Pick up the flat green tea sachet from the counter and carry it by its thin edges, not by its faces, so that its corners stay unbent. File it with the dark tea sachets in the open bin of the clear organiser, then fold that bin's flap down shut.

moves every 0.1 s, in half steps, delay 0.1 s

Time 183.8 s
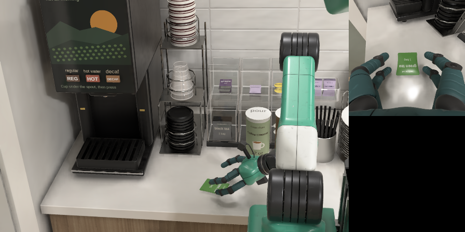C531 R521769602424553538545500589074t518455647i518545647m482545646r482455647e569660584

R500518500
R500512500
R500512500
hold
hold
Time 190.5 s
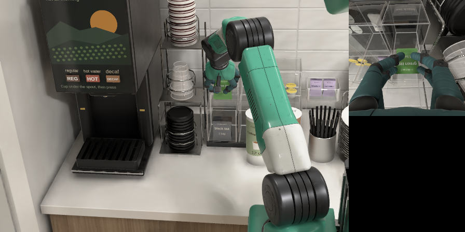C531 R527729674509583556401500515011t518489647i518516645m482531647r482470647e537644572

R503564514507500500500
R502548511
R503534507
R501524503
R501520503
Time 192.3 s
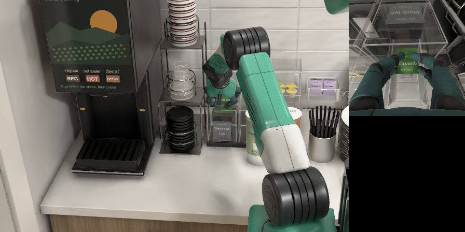C531 R528744678509580559401500515011t518489647i518516645m482531647r482470647e536653579

Ri500499501m500506500r500493500
Rm500503500r500497500
Rm500500499r500501500
Rm500499500
Rm500499500r500502500
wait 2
R499484497t500488500i500508501m500489500r500512500
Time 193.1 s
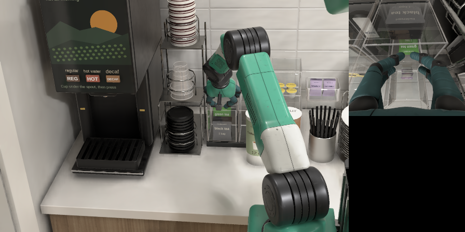C531 R528744678509580559401500515010t518489647i518515646m482534647r482465647e536653579

R499466494
R497440491i500507500m500490500
R498424489503500499500
R498410492
R499404497
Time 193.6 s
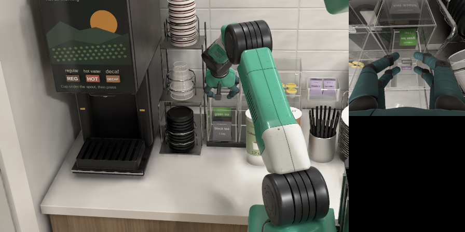C531 R527731676509580560401500515029t518477647i518522647m482523647r482477647e536647575

R502404508
R504408519
R506414535503502499500
R507426550
R509456566
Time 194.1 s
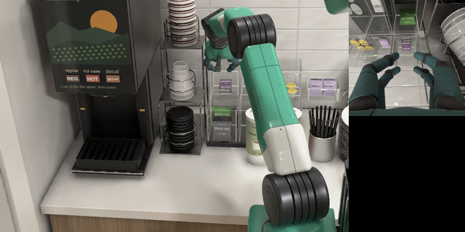C531 R528708681509579561401500516030t518477647i518523646m482523647r482477647e538641570

R512490573
R510520557
R506532535
R502534516
R500532507
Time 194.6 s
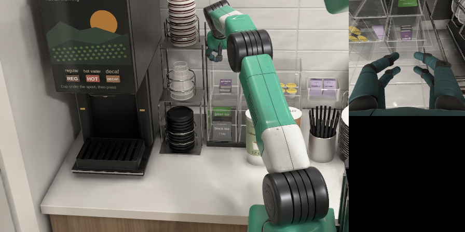C531 R530709694510579561401500516030t518477647i518523646m482523647r482477647e538655581

R499522504
hold
hold
R500500500
hold
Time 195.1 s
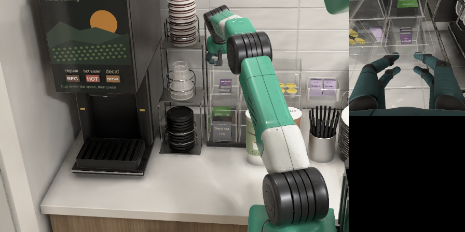C531 R530712694510579561401500516030t518477647i518523646m482523647r482477647e538657582

R500500493
R497498479
R494498462
R491502448
R491508441
R491516437
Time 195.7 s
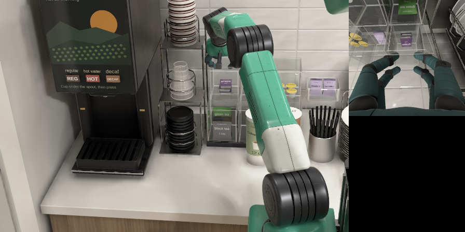C531 R529712688510579561401500516030t518477647i518523646m482523647r482477647e538649577

R491524437
R490532438
R490540446
R493548452
R495552461
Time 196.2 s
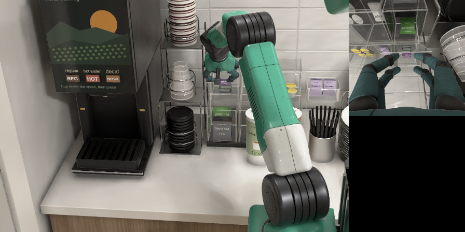C531 R527719673510578561401500516030t518477647i518523646m482523647r482477647e537639568

R496556466
R495552475
R497544483
R498534492
R501526496
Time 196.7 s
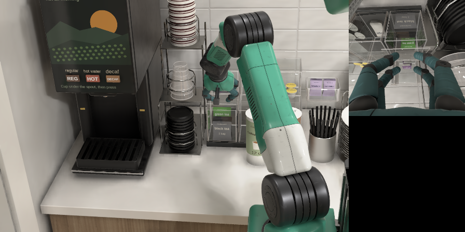C531 R526731665510579561401500516030t518477647i518523646m482523647r482477647e535639567

R499520497
R499520497
R499520497
hold
Ri500501501
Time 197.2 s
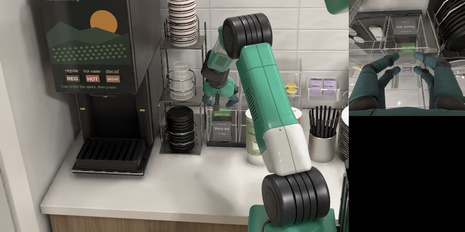C531 R525735665510578562401500516029t518477647i518522646m482523647r482477647e535640569

Rt501501500
hold
R500510500t502494500i500508501m500506500r500494500
R501494498t502480500i500523501m500518500r500482500
R499472494t502474500i500529500m500519500r500481500
R499438487t501477499i500528499
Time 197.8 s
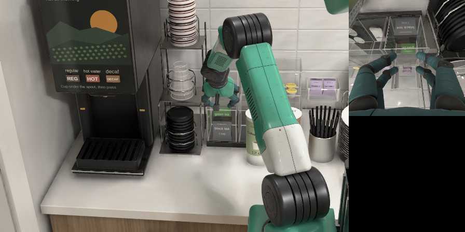C531 R525734664510579561401500516052t519465647i518534647m482532647r482467647e535640568

R496412473t499495499i500507499
R494406448t499503500i500497500
R490412428t499506501i500492501
R487426417m500501500
R487442417i500497500
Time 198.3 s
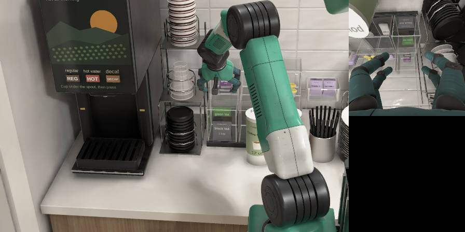C531 R524714653510579561401500516072t519456647i518545647m482542647r482457647e536628555

R490462431
R491476451
R497488476
R498496492
hold
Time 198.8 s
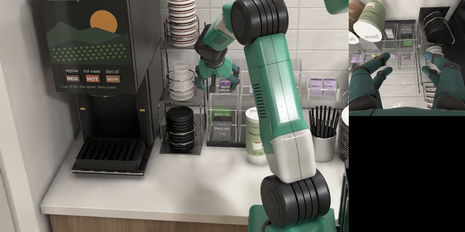C531 R522706640510579561401500516069t519457647i518543647m482543647r482457647e538619541

hold
hold
hold
hold
hold
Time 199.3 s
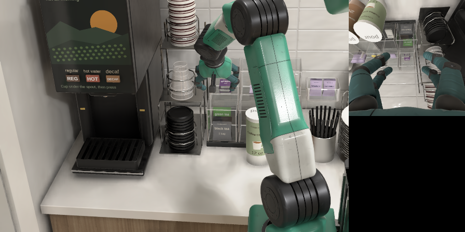C531 R522706640510579561401500516069t519457647i518543647m482543647r482457647e538619541

hold
hold
hold
hold
hold
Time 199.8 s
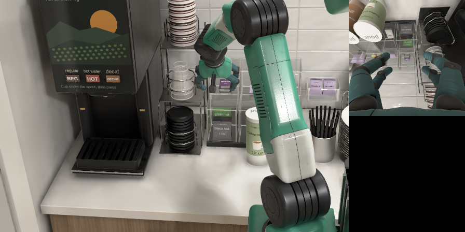C531 R522706640510579561401500516069t519457647i518543647m482543647r482457647e538619541

done
